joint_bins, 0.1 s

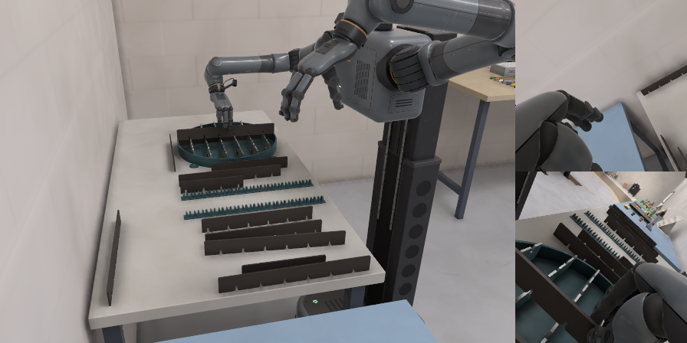R joints -3 68 4 90 110 -92 -92, 415 -460 106, 2 9 -100, -1 100 9, 0, tips 17 39 123, 24 54 125, 6 52 124, -14 43 56. L joints 69 126 -57 106 -68 64 -171, 470 414 454, 0 1 -100, -100 -9 -1, 96, tips 17 13 122, 29 -106 123, 6 -107 125, -18 -107 121. Torso joints 752. Base. Camera 850 1177 725, -29 -85 -44, -94 33 0

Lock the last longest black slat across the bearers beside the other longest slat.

128 128 128 128 128 128 128 0 128 128 128 128 128 128 128 128 128 128 128 128 128 128 128 128 128 128 128 255 128 128 128 128 128 128 128 128 128 128 128 128 128 128 128 128
